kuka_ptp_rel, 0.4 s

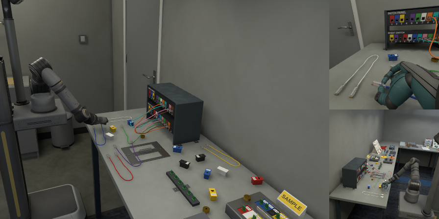R joints 95 51 36 115 45 42 -80, 361 -185 32, 14 71 -69, 98 -19 0, 2, tips 15 28 91, 16 47 92, 6 38 53. Torso joints 585. Base. Camera 13 -1638 706, 44 82 -36, 89 -46 5

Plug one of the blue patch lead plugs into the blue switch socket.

PTP_REL {A1 10.91, A2 -8.83, A3 5.36, A4 0.06, A5 9.56, A6 16.05, A7 16.38}
GRIP(0.0)
SET_thumb({thumb_x 0.7, thumb_y 1.9, thumb_z -1.9})
SET_index({index_x 0.9, index_y -2.0, index_z -1.7})
